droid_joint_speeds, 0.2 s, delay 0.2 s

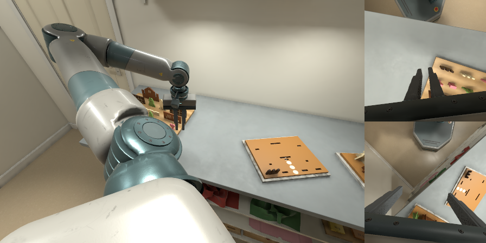R joints 104 17 -84 89 -77 100 -106, 600 -25 300, 0 0 -100, 0 100 0, 128. L joints 63 115 -76 138 -91 74 -87, 248 540 114, 0 0 -100, -93 36 0, 18. Torso joints 754. Base. Head 69 43. Camera 84 80 605, 26 68 -68, 93 -36 0

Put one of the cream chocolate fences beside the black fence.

[0.01, 0.00, 0.00, -0.01, 0.01, 0.01, 0.00, 0.00, 0.12, 0.40, -0.23, -0.20, 0.09, -0.13, 0.07, 0.86, -0.007, 0.000, 0.000, 0.00, 0.00, 0.00]
